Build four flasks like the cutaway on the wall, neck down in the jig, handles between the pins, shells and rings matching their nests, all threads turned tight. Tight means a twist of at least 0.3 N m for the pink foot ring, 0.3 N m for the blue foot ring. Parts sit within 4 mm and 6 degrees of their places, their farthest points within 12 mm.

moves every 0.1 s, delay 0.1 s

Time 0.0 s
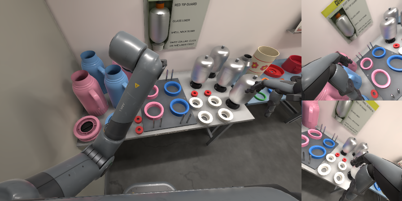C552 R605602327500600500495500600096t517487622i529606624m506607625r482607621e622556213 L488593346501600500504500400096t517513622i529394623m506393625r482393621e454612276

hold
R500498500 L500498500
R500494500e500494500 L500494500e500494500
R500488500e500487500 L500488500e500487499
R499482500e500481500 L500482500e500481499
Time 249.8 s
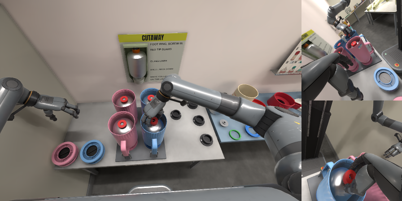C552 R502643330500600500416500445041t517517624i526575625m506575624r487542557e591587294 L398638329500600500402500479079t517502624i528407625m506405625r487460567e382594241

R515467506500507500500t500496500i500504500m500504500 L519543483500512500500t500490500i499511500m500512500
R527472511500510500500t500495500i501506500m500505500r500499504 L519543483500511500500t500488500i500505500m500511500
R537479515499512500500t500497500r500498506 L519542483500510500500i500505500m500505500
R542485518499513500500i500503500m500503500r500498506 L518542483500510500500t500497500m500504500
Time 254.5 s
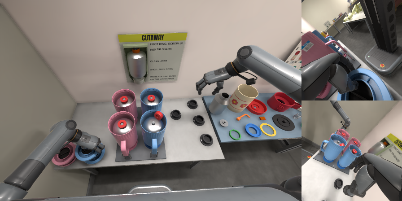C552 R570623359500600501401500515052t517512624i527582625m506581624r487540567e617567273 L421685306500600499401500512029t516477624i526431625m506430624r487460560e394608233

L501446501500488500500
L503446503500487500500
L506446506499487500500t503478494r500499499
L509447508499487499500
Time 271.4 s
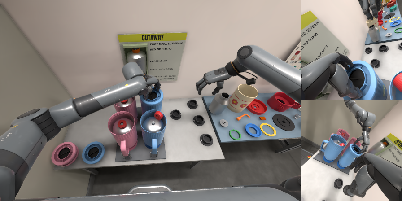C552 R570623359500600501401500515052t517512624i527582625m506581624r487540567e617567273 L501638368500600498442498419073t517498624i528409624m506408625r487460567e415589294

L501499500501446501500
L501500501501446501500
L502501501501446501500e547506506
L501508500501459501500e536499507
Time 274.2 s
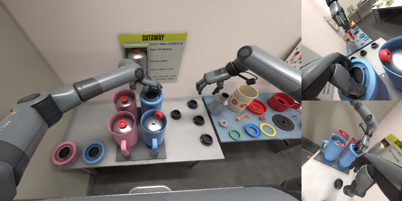C552 R570623359500600501401500515052t517512624i527582625m506581624r487540567e617567274 L501643370501600499403501476065t531494624i527410625m506414624r487460567e419579302

L503506498500500501500t470512496i501495499m500483500
L503505499500498501500t473511496m500482500
L503503499500498501500i501493500m500482500
R500501502 L502501499500498501500t478512496m500482500
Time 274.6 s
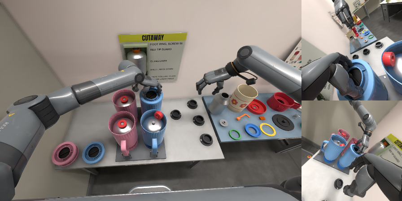C552 R570623359500600501401500515052t517512624i527582625m506581624r487540567e617567274 L501643369501600498407500464066t521495624i527411624m506412624r487460567e417580301

L501493499500499501500t480513495i501492499m500482499
L501482499i501492499m500483499
R500500500 L502478500t485515495
L501487499t497508498i500497500m500494499
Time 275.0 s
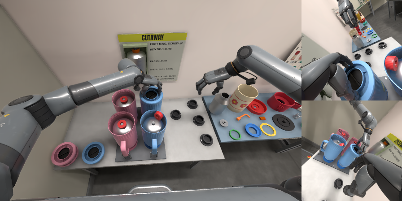C552 R570623359500600501401500515052t517512624i527582625m506581624r487540567e617567273 L501638368501600498409500459085t504502621i528405624m506397624r487460567e414579299

L500498498t510496503i500504501m500510501
R499500500 Lt513493504i499505501m500513501
Lt512492503m500512500
Li500502500m500506500
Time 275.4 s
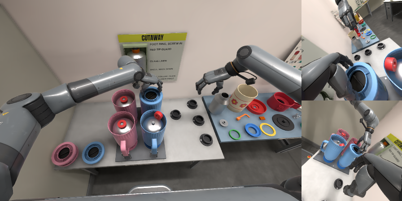C552 R569623359500600501401500515052t517512624i527582625m506581624r487540567e617567273 L501637368500600498408499462079t512502623i528407625m506405625r487460567e414578300

hold
R501500499 Lt501500500i500499500m500502500
Lt501504500i501495500m500514497
Lt501510500i501493500m500535482
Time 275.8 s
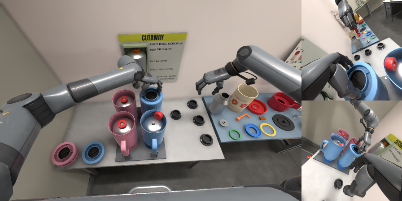C552 R570623359500600501401500515052t517512624i527582625m506581624r487540567e617567273 L501637368500600498408499462073t516498623i528408625m506409624r487460567e414578300

R500500500 L501500500t501512499i501492500m500541463
Lt500511499i501491499m500532460
Lm500515472
Lt500504499m500505489
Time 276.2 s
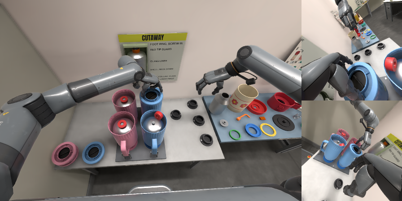C552 R570623359500600501401500515052t517512624i527582625m506581624r487540567e617567273 L501637368500600498408499462069t517510622i529397624m506454586r487460567e414578300

Lm500502493
Lm500500495
L500500500501501500500t500491502i500502501
L500497500502503500500t500485502i499507501m500500498
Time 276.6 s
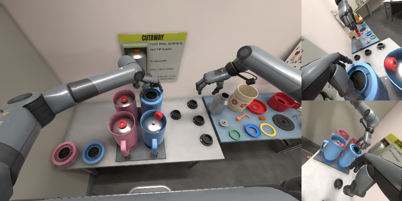C552 R570623359500600501401500515052t517512624i527582625m506581624r487540567e617567273 L501637368500600499407500462071t517513622i529395624m506456576r487460567e414578300

L500493499504505499500t500483501i499511501
L500487496508509498500t500487500i499512500
L500485493510512498500t500489500i499511500
L500485488511514498500i499511500
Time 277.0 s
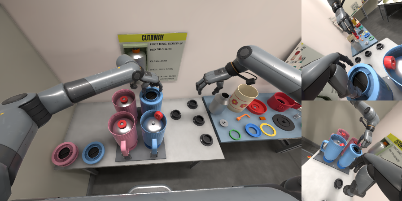C552 R570623359500600501401500515052t517512624i527582625m506581624r487540567e617567273 L501633368502600507404504472046t517495623i528408625m506456575r487460567e412577299

L501488483511514497500t500494500i500502500
L501494480511514498500t500490499i500504500m500500499r500500499
L502500478511514498500t499500500i500501500m500499500r500501500
L502506476511515497500t500499500i500505500r500501500
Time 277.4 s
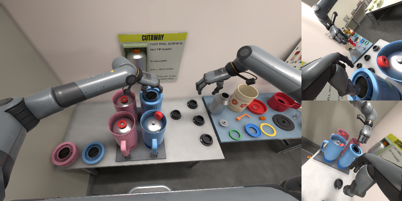C552 R570623359500600501401500515052t517512624i527582625m506581624r487540567e617567273 L502628361509597523401511494033t517485623i527415625m506456575r487460567e405577295

L502509475511515497500i500505500r500500501
L502511474511514498500e487504487
L503512473511514498500t500495500i499506500m500501499r500499499e487503487
L503513472512514497500t500501500i500501500m500501500r500500499
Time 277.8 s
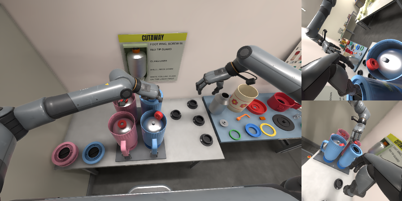C552 R570623359500600501401500515052t517512624i527582625m506581624r487540567e617567273 L503632350520591536403514518032t517486624i527420625m506456575r487460567e399580290

L502513471512514497500t500501500
L502514471510514498500i500499500
L503513472509513498500
L502511478507509499500
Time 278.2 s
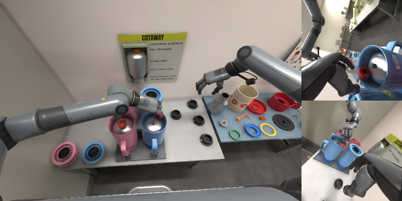C552 R570623359500600501401500515052t517512624i527582625m506581624r487540567e617567273 L505637338532583546409513540031t517486624i526421625m506457575r487460566e394582283

L501507485505506499500
L501504492
hold
hold
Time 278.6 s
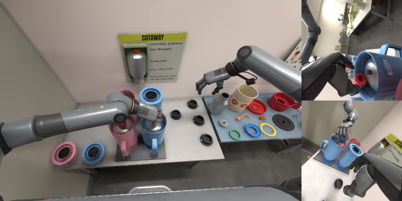C552 R570623359500600501401500515052t517512624i527582625m506581624r487540567e617567273 L505640332537579548413512548031t517486624i526421625m506457575r487460566e392583280

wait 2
L502504502501500500500
L505510504502500499500
L506514505503499498500
L505514505503499498500
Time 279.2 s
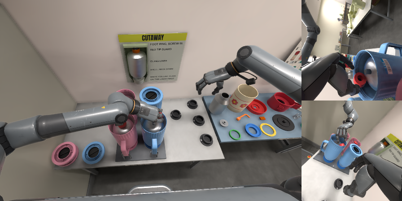C552 R570623359500600501401500515052t517512624i527582625m506581624r487540567e617567273 L506642334538579549413512548031t517486624i526421625m506457575r487460566e393584281

L504512505
L504508505
L503506505
L503505504
